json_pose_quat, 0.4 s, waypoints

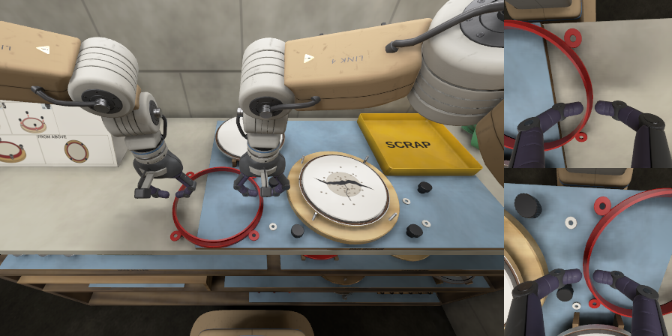R 399 -19 49, 0 0 -100, -1 100 0, 13, tips 0 -16 130, 0 14 131. L 397 190 46, 0 -1 -100, 0 100 -1, 14, tips 0 17 130, 0 -14 131. Base. Head 0 49. Camera 109 1 484, 66 0 -75, 0 -100 0
{"right": {"position": [0.399, -0.019, 0.049], "rotation": [0.001, -0.003, 1.000, 0.001], "gripper": 0.013, "thumb": [0.000, -0.016, 0.130], "index": [0.000, 0.014, 0.131]}, "left": {"position": [0.397, 0.190, 0.046], "rotation": [0.000, 0.002, -1.000, 0.004], "gripper": 0.014, "thumb": [0.000, 0.017, 0.130], "index": [0.000, -0.014, 0.131]}, "base": [0.000, 0.000, 0.000], "head": [0.001, 0.850]}

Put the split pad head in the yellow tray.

{"right": {"position": [0.395, -0.030, 0.089], "rotation": [0.022, -0.068, 0.997, 0.015], "gripper": 0.112, "thumb": [0.000, -0.067, 0.146], "index": [0.000, 0.067, 0.147]}, "left": {"position": [0.406, 0.172, 0.102], "rotation": [-0.034, -0.011, -0.999, 0.018], "gripper": 0.111, "thumb": [0.000, 0.066, 0.146], "index": [0.000, -0.067, 0.147]}, "head": [0.003, 0.851]}
